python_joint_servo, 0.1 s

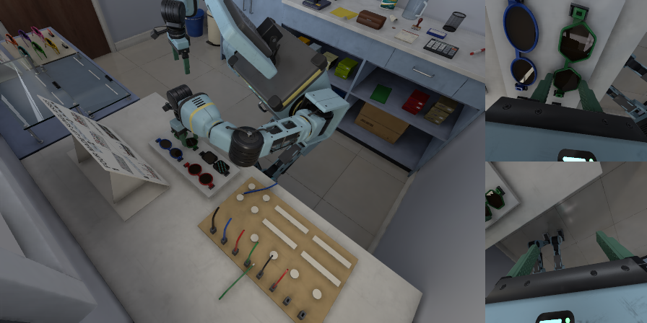R joints 22 132 39 117 134 -86 46, 401 -279 204, 0 0 -100, 0 -100 0, 110. L joints 135 9 -91 88 -81 95 5, 503 -3 41, -2 7 -100, -96 -28 0, 51. Torso joints 251. Base. Camera 702 662 793, -35 -49 -80, -85 52 6
right.servo_j([0.382, 2.309, 0.686, 2.049, 2.346, -1.502, 0.805])
right.gripper.move(0.110)
left.servo_j([2.358, 0.166, -1.581, 1.544, -1.414, 1.667, 0.094])
left.gripper.move(0.051)
torso.move(0.251)
base.move(0.000, 0.000, 0.000)

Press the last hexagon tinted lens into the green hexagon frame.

right.servo_j([0.383, 2.309, 0.686, 2.048, 2.346, -1.503, 0.804])
left.servo_j([2.357, 0.207, -1.566, 1.593, -1.425, 1.611, 0.104])
